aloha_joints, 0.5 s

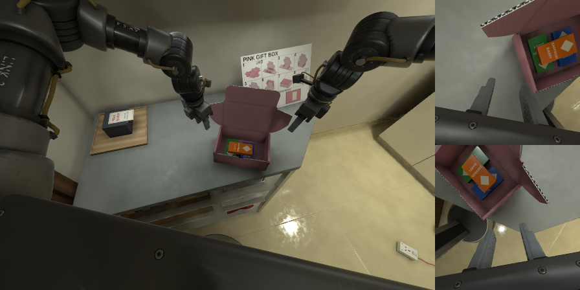R joints 112 26 -117 96 -61 20 -79, 561 -176 228, 1 17 -99, 88 -48 -7, 40. L joints 110 22 -125 103 -52 6 -43, 552 161 173, 13 -12 -98, -54 -84 3, 40. Torso joints 827. Base. Head 11 54. Camera 121 14 653, 57 12 -81, 20 -98 0
[1.925, 0.391, -2.177, 1.805, -0.901, 0.112, -0.745, 0.37, 1.952, 0.447, -2.048, 1.676, -1.061, 0.352, -1.383, 0.36, 0.827, 0.000, 0.000, 0.000, 0.200, 0.948]

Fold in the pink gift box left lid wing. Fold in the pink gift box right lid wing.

[1.921, 0.355, -2.210, 1.485, -0.929, 0.381, -1.698, 0.37, 1.985, 0.313, -2.159, 1.398, -1.035, 0.517, -1.880, 0.36, 0.826, 0.000, 0.000, 0.000, 0.198, 0.948]
